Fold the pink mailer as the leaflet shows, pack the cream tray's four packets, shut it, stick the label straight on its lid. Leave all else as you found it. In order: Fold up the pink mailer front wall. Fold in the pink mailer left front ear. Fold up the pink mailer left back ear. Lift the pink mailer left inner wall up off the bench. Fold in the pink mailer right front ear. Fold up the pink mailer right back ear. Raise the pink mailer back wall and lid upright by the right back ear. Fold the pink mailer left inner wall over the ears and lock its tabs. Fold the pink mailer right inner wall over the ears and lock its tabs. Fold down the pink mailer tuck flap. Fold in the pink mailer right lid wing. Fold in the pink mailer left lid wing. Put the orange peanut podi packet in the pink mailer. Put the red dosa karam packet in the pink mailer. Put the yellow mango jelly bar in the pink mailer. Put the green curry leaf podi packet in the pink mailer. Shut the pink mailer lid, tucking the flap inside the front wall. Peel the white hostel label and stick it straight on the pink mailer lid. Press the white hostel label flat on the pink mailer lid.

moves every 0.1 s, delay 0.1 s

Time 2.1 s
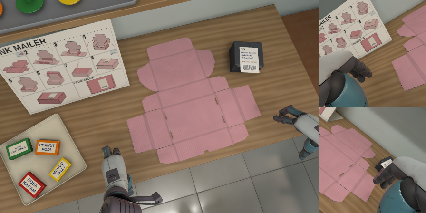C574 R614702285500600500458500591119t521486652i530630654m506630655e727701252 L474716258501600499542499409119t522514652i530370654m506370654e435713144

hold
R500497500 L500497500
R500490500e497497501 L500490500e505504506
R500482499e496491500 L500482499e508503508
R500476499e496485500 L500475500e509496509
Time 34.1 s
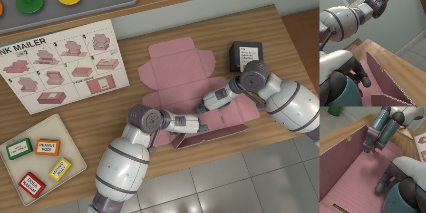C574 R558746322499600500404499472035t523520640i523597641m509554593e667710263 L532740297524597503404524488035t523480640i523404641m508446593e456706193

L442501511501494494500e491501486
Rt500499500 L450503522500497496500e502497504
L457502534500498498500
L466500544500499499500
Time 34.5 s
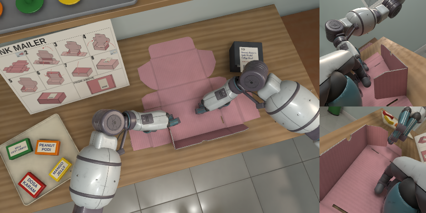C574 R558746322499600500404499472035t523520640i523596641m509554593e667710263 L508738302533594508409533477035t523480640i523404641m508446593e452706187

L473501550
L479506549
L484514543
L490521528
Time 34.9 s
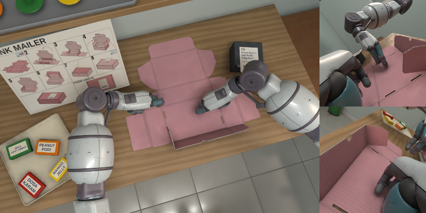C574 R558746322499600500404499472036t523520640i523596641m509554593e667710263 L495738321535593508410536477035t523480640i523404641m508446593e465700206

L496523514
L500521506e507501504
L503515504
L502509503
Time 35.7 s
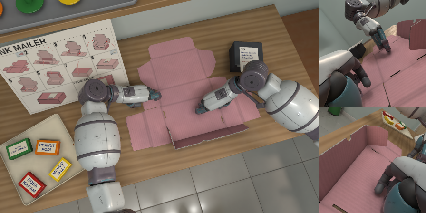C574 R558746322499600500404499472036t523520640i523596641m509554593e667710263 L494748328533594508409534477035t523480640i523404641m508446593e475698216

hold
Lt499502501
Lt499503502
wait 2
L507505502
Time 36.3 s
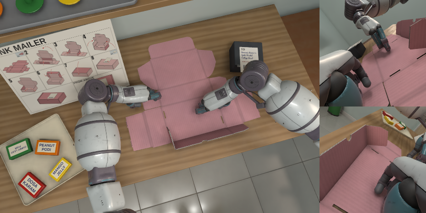C574 R558746322499600500404499472036t523520640i523596642m509554593e667710263 L494748328532594508409534476034t523479639i523404641m508446593e475698216

L513503503500499499500t499504501
Ri500504502 L513504503t499503501
L508504503
Lt500500501
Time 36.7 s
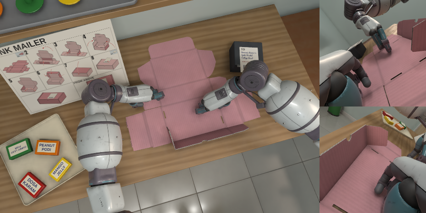C574 R558746322499600500404499472036t523519640i523596642m509554593e667710263 L497748328532594509409533475037t522482640i523404641m508446593e474699214

L505504502t501499501
L505499502
L506492503500501499500t502498500
L508486504500501500500t502496499
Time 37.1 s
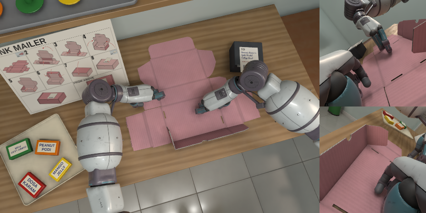C574 R558746322499600500404499472036t523519640i523596641m509554593e667710263 L497747328532594509409533475039t521484642i523404641m508446593e474699214

L512481504499500503500t502495498
Rt499500500 L518482505497500508500t501494497e496485502
L524483507496500513500t502493497
Rt499501500i499505503 L531486509495500516500t502493497
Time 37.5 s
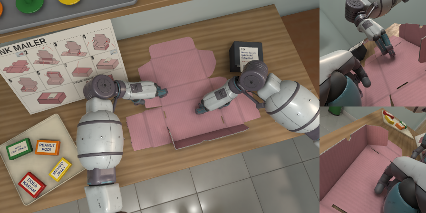C574 R558746322500600500404500471036t523519640i523596641m509554593e667710263 L500740329525596507407527475039t522484642i523404641m508446593e472695214

L535490511495500517500
L537497512495500517500
Ri499505503 L537504512495500517500
L536511511495500515500
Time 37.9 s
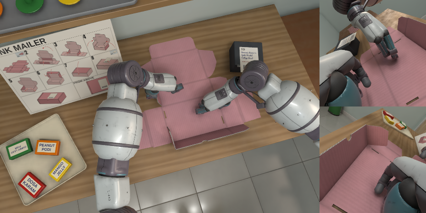C574 R558746322499600500404499472035t523520640i523596641m509554593e667710263 L512734332501600501403501474033t523477639i523404641m508446593e477686220

L533516511496500511500t501501501e526491517
Rt499500500 L527519509499500503500
Ri499505504 L520520507501500496500t501502501
L511521505503500491500
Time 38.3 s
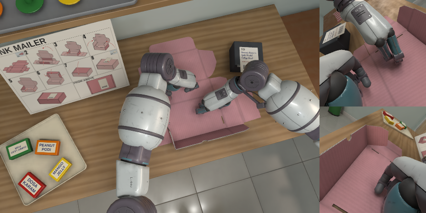C574 R558746322499600500404499471035t523520640i523596641m509554593e667710263 L525738336485599496404484475034t524478639i523404641m508446593e487683227

L505519504504500488500t500501500
Rt500499500i499506503 L500516502504500487500t499501500
Rt501499500 L499514502503500488500
Ri499507503 L499509502502500492500
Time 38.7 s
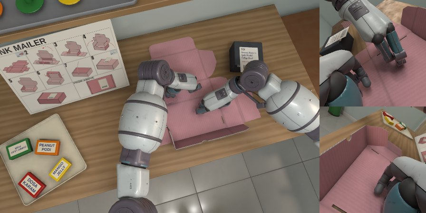C574 R558746321499600500404499471035t522520640i523595642m509554593e667710263 L529745337500600501403500474035t524479639i523404641m508446593e486691225

L499504502500500498500t499501501
L500495501498500507500
Ri499507503 L497486501496500513500
L484473497497500511500t500501500
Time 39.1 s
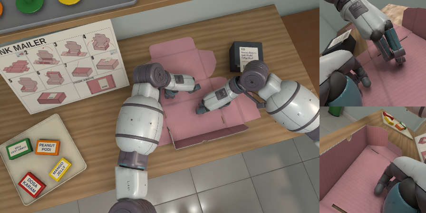C574 R558746322499600500404499471035t523520640i523596641m509554593e667710263 L529746337503600501403503474036t523480640i523404641m508446593e486693224

Ri499508503 L467466493498500505500e482475494
Ri499507503 L451468488500500497500t500499500e471483485
L444476484502500491500t500499500
L447485473502500489500
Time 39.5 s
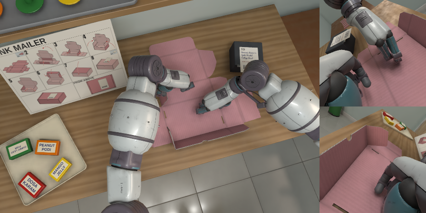C574 R558746322499600500404499471036t523520640i523597641m509554593e667710263 L517733333494600499403494475036t523481640i523404641m508446593e479683222

L455488461502500488500
L460495454503500488500e450518448
L462504451503500487500e455521445
L464516451502501486500e463525446
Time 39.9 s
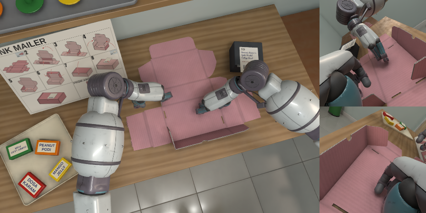C574 R558746322499600500404499471036t523519640i523596641m509554593e667710263 L497726319510599504404511474035t523480640i523404641m508446593e460689205

L467525454502501486500
L472534460502500488500
L478537468501500490500
L487537481500500494500
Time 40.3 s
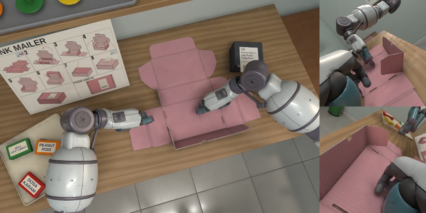C574 R558746322499600500404499471036t523519640i523596641m509554593e667710263 L484734299528596509407529476035t523480640i523404641m508446593e446700183

L495532493e500512491
L501523500500501499500e502506499
L502515502
hold
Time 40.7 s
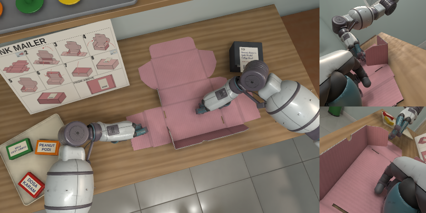C574 R558746322499600500404499471036t523519640i523597641m509554593e667710263 L481747293533594509409534476035t523480640i523404641m508446593e445706177

L500504502
Lt500501500
hold
L501504503
L507504505
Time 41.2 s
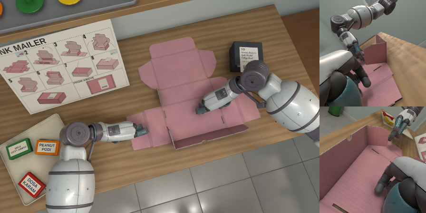C574 R558746322499600500404499471036t523519640i523597641m509554593e667710263 L482748293533594509409534476035t523480640i523404641m508446593e445706177

L513504508t500501501
L512504507499501500500
L508504505t500501501
hold
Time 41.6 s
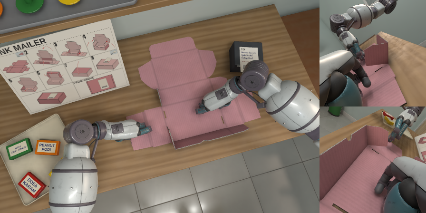C574 R558746322499600500404499471036t523519640i523596641m509554593e667710263 L485747295532594509409533477037t524482640i523404641m508446593e446706178

L505504503t499498500
L505497503
Ri499508503 L505488503t499496499
L508477504500500500500
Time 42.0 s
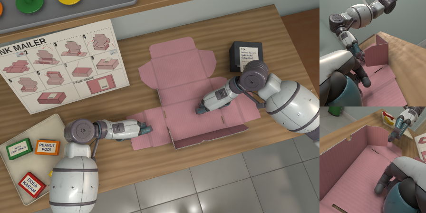C574 R558746322499600500404499471035t523519640i523596641m509554593e667710263 L485747295532594508408533477039t524484642i523404641m508446593e446706179

Ri499509503 L513470505499500503500t498494497e497485505
L521468507498500506500t498493497e498480509
L527469509498501509500e500478514
L534470510497503511500t499495498e505477521
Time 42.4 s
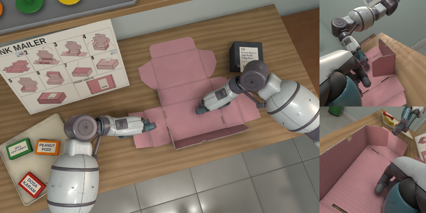C574 R558746322499600500404499471036t523519640i523596641m509554593e667710263 L489735296527596507407528476036t523481640i523404641m508446593e445700181

L538471511497505513500e510476528
L544473511497508514500e516475535
L547478511497511514500t500499500e522476539
L551485511498513513500e527480541
